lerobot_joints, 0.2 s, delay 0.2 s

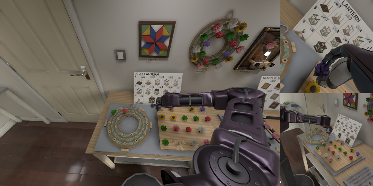R joints 71 77 -100 119 31 -61 89, 438 -336 172, 0 0 -100, 91 -42 0, 33, tips 13 17 104, 20 63 105, 6 62 105, -8 35 50, -18 34 44. Torso joints 785. Base. Head -26 44. Camera 124 -40 710, 65 -31 -70, -44 -90 0
{"j1.pos": 71.1, "j2.pos": 76.9, "j3.pos": -100.3, "j4.pos": 118.8, "j5.pos": 30.7, "j6.pos": -60.9, "j7.pos": 89.4, "grip.pos": 40, "thumb_x.pos": 12.6, "thumb_y.pos": 17.3, "thumb_z.pos": 104.2, "index_x.pos": 20.0, "index_y.pos": 62.6, "index_z.pos": 105.2, "middle_x.pos": 5.6, "middle_y.pos": 62.3, "middle_z.pos": 104.8, "ring_x.pos": -8.4, "ring_y.pos": 34.5, "ring_z.pos": 49.7, "little_x.pos": -18.3, "little_y.pos": 34.3, "little_z.pos": 44.3, "t1.pos": 785.1, "forward.pos": 0.0, "left.pos": 0.0, "turn_left.pos": 0.0, "pan.pos": -25.9, "tilt.pos": 44.0}

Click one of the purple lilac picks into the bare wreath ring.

{"j1.pos": 76.0, "j2.pos": 57.0, "j3.pos": -102.6, "j4.pos": 113.7, "j5.pos": 33.4, "j6.pos": -72.3, "j7.pos": 98.1, "grip.pos": 23, "thumb_x.pos": 12.6, "thumb_y.pos": 22.7, "thumb_z.pos": 103.5, "index_x.pos": 19.2, "index_y.pos": 58.9, "index_z.pos": 104.3, "middle_x.pos": 5.6, "middle_y.pos": 59.4, "middle_z.pos": 104.1, "ring_x.pos": -8.5, "ring_y.pos": 34.6, "ring_z.pos": 49.6, "little_x.pos": -18.0, "little_y.pos": 34.3, "little_z.pos": 44.2, "t1.pos": 784.3, "forward.pos": 0.0, "left.pos": 0.0, "turn_left.pos": 0.0, "pan.pos": -25.8, "tilt.pos": 44.0}
